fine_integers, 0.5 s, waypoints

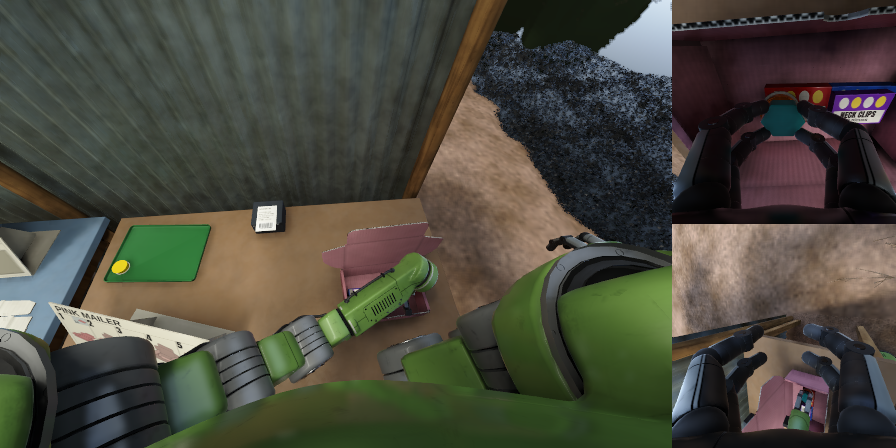R 247 -577 325, 47 -17 -87, -88 0 -47, 43, tips 18 -30 146, 18 30 147, -18 30 147, -18 -29 147. L 303 -232 52, 12 0 -99, 10 100 1, 29, tips 19 21 146, 18 -24 146, -18 -24 147, -18 22 146. Base. Camera 99 -12 853, 52 -7 -85, -14 -99 0
24678,-57739,32477,-19582,20509,-6799,4340,1847,-2974,14648,1842,2966,14665,-1842,2954,14654,-1842,-2946,14684,30255,-23197,5220,1487,30165,96,2869,1917,2095,14592,1842,-2374,14603,-1842,-2362,14658,-1842,2183,14643,0,0,0

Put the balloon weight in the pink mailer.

24705,-57687,32509,-19513,20640,-6684,4353,1890,-2989,14670,1842,3035,14618,-1842,2984,14660,-1842,-3027,14602,30393,-20147,12543,1353,30160,148,4631,1832,3274,14613,1842,-3485,14626,-1842,-3469,14685,-1842,3352,14663,4,-47,-1
